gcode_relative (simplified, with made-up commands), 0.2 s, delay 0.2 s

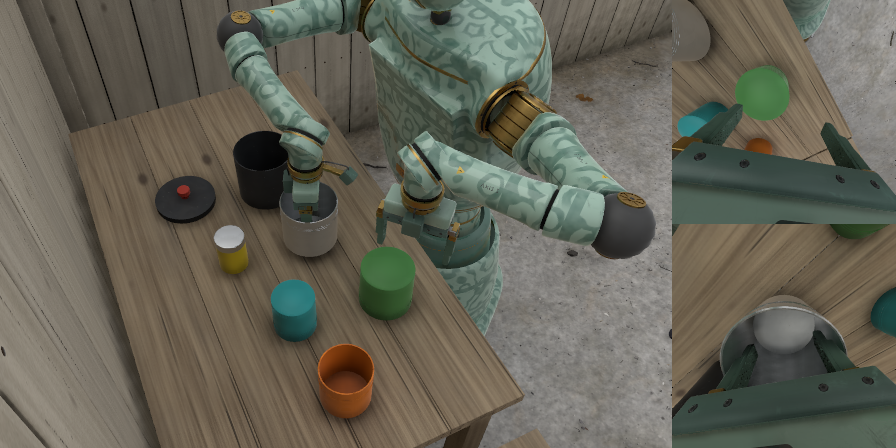R 433 34 87, 0 1 -100, 57 82 0, 78. L 359 276 185, 0 0 -100, -56 83 0, 110. Base. Camera 866 805 1090, -35 -54 -76, -84 55 0

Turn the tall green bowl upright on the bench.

T1 G91 G1 X0.1 Y-14.9 Z40.7 A0.0 B0.0 C0.0 S80.9
T2 G91 G1 X7.8 Y-13.7 Z-21.2
